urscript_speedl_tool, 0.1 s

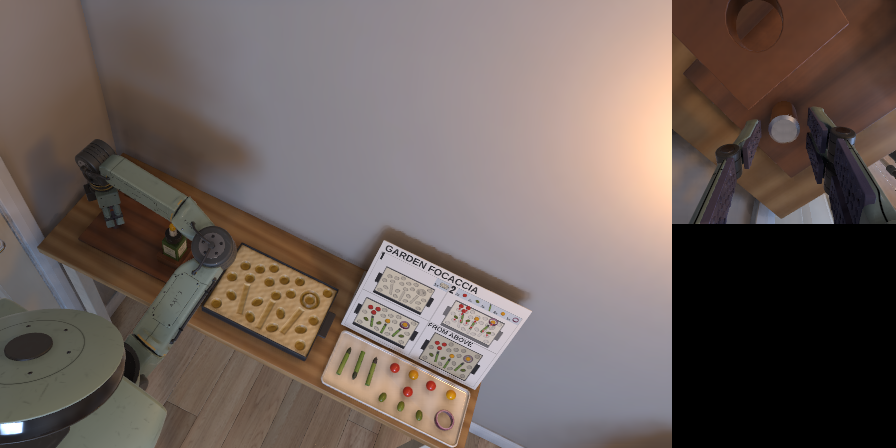R -360 1323 779, 0 100 0, 44 0 -90, 44. Base. Camera 1397, 17 84 52, 98 -20 0

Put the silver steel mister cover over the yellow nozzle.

speedl(in_tool([-0.001, 0.000, 0.043, 0.00, 0.00, 0.00]), a=5)
rq_move(161)
set_base([0.000, 0.000, 0.00])
